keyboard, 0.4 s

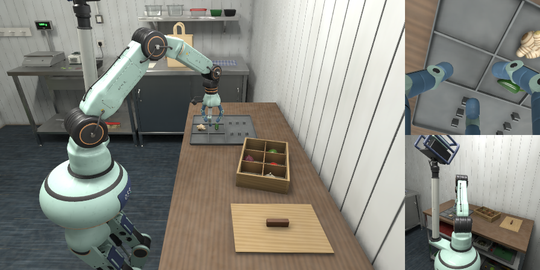R 38 572 1172, 1 100 -1, 17 1 99, 50, tips 0 -33 147, 29 17 147, -28 17 147. Base. Camera 673, -1 49 87, 100 1 0

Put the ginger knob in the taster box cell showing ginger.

> a42 f12 w70 q9
